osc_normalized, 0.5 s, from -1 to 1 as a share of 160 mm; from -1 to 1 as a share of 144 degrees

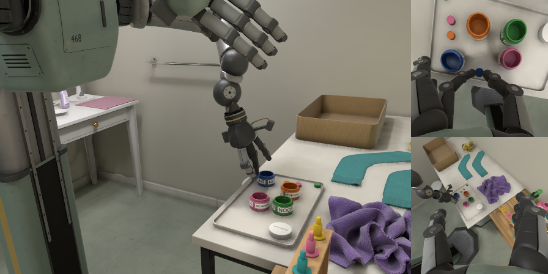R 499 -179 444, 50 56 -66, 68 -73 -10, 126, tips 0 -75 145, 23 74 147, 0 74 147, -23 74 147. L 491 156 69, 32 -6 -94, -15 -99 1, 12, tips 0 15 145, 23 -90 139, 0 -14 147, -23 -90 139. Camera 584 -709 473, -24 91 -33, 97 24 -4

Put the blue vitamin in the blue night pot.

[0.000, 0.003, 0.000, 0.000, 0.000, 0.000, -1.00, 0.000, 0.000, 0.000, 0.000, 0.000, 0.000, 0.000, 0.000, 0.000, 0.000, 0.000, 0.000, 0.160, 0.338, -0.050, -0.001, -0.001, 0.026, 1.00, 0.000, 0.006, 0.001, 0.000, -0.027, -0.017, 0.000, 0.000, 0.000, 0.000, -0.027, -0.017]
